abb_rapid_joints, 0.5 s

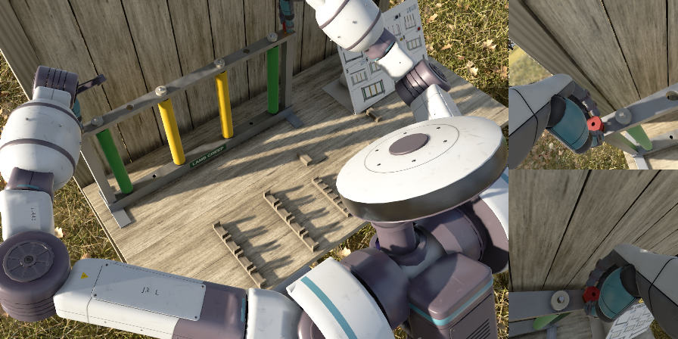R joints 98 38 -39 84 34 -102 50, 897 -362 408, 0 1 -100, 85 -52 0, 26, tips 19 33 153, 34 78 154, 9 81 153. L joints 142 50 -111 83 81 -61 42, 898 358 407, -1 1 -100, -99 -10 1, 26, tips 24 -33 153, 34 -79 154, 9 -80 154. Torso joints 425. Base. Camera -99 435 1326, 51 -33 -80, -58 -81 -4
T_ROB_R: MoveAbsJ [97.8,38.3,-39.5,84.1,33.7,-102.3,49.7], vmax, fine, tool0;
T_ROB_R: g_MoveTo 26.1;
T_ROB_R: Set_thumb [18.9,33.0,153.2];
T_ROB_R: Set_index [33.7,78.3,154.1];
T_ROB_R: Set_middle [8.7,80.7,153.4];
T_ROB_L: MoveAbsJ [141.7,50.0,-111.0,83.2,80.7,-61.1,42.5], vmax, fine, tool0;
T_ROB_L: g_MoveTo 25.8;
T_ROB_L: Set_thumb [23.5,-33.4,152.7];
T_ROB_L: Set_index [33.9,-79.4,154.2];
T_ROB_L: Set_middle [8.6,-79.8,153.8];
Set_torso [425.4];
Set_base [0.0,0.0,0.0];

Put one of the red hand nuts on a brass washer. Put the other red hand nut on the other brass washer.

T_ROB_R: MoveAbsJ [106.0,35.2,-52.0,76.9,30.1,-115.6,78.7], vmax, fine, tool0;
T_ROB_R: g_MoveTo 11.4;
T_ROB_R: Set_thumb [23.4,50.1,149.3];
T_ROB_R: Set_index [32.8,74.4,152.7];
T_ROB_R: Set_middle [8.6,76.8,152.0];
T_ROB_L: MoveAbsJ [132.1,51.6,-97.1,73.6,103.7,-59.5,-10.9], vmax, fine, tool0;
T_ROB_L: g_MoveTo 10.8;
T_ROB_L: Set_thumb [21.7,-45.5,149.7];
T_ROB_L: Set_index [32.7,-73.3,152.7];
T_ROB_L: Set_middle [8.7,-75.8,152.8];
Set_torso [424.5];
